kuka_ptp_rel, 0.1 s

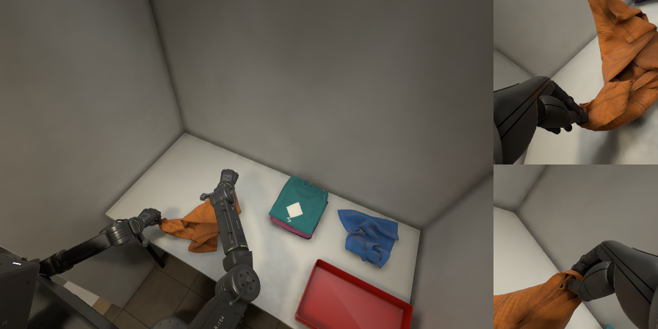R joints 58 7 -65 58 20 -34 38, 704 45 183, 37 16 -92, 83 38 40, 0, tips 14 37 102, 18 49 106, 4 48 106, -11 41 102, -23 43 92. L joints -7 36 -23 123 -4 -62 47, 447 220 93, 21 2 -98, -97 -8 -22, 0, tips 11 -42 103, 20 -36 103, 3 -46 107, -10 -38 102, -23 -40 92. Torso joints 821. Base. Camera 202 -333 1069, 54 31 -78, 48 -88 -1

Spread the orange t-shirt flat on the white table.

L: PTP_REL {A1 0.37, A2 0.25, A3 -0.29, A4 -1.26, A5 -0.19, A6 0.30, A7 0.97}
